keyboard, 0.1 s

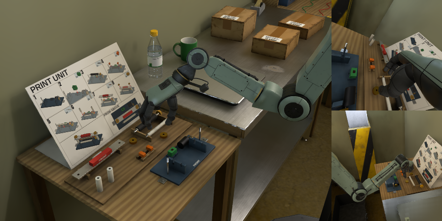R -38 767 1070, -11 99 0, -94 -11 -33, 50, tips 19 22 149, 30 91 150, 8 91 150, -13 48 79. Base. Camera 813, -1 56 83, 100 2 0

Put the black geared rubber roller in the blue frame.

> a3 w4 e4 j1 x7 thumb 0 -3 0 index 0 -4 0 middle 0 -4 0
